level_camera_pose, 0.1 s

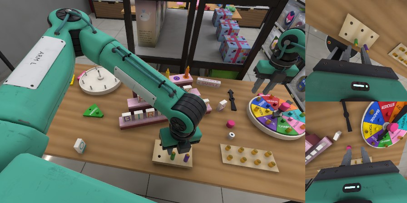R 426 409 429, 0 100 0, 98 -1 -21, 30. L 76 482 216, -1 100 2, 98 1 21, 30. Base. Camera 1389, 0 74 67, 100 0 0
R607602357500600500598499479030 L519620304499600502598501521030 B500500500

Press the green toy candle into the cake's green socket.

L519624304
